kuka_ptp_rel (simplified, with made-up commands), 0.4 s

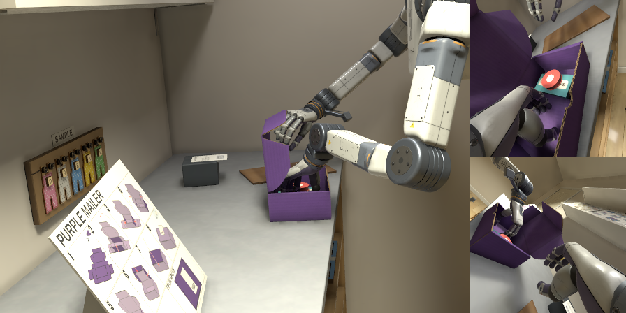R joints 23 70 -62 97 1 31 33, 469 -252 924, 48 43 -77, 22 79 58, 35, tips 15 23 124, 21 72 125, 4 75 125, -12 74 122, -27 76 109. L joints 11 22 -53 106 12 -59 18, 404 1 818, 0 0 -100, -77 64 0, 39, tips 15 -19 124, 21 -72 125, 4 -73 125, -12 -74 121, -27 -76 109. Torso joints 817. Base. Camera 248 1558 1335, 21 -95 -23, -98 -19 -8

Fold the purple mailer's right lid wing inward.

R: PTP_REL {A1 16.27, A2 -12.76, A3 -6.49, A4 -24.95, A5 -14.38, A6 24.77, A7 10.48}
R: GRIP(38.2)
R: SET_thumb({thumb_x 0.0, thumb_y -9.0, thumb_z 1.6})
R: SET_index({index_x 0.0, index_y 4.3, index_z 0.7})
R: SET_middle({middle_x 0.0, middle_y 0.3, middle_z 1.0})
L: PTP_REL {A1 -0.07, A2 0.13, A3 0.03, A4 0.19, A5 -0.01, A6 -0.03, A7 0.02}
L: GRIP(37.2)
L: SET_thumb({thumb_x 0.1, thumb_y -1.7, thumb_z -0.2})
